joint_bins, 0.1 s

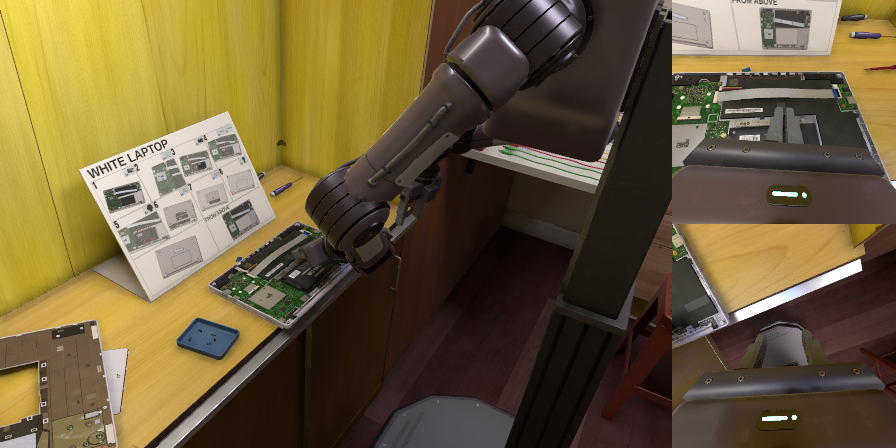R joints -18 25 -24 113 -31 -78 81, 324 -153 845, 16 -5 -99, -32 -95 0, 50. L joints 34 28 -105 77 38 -40 -110, 490 75 797, 80 -13 -58, -16 -99 0, 3. Torso joints 872. Base. Camera -65 881 1501, 42 -73 -54, -85 -52 5

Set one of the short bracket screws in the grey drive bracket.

128 128 128 128 128 128 128 117 127 126 128 125 128 128 128 13 128 128 128 128
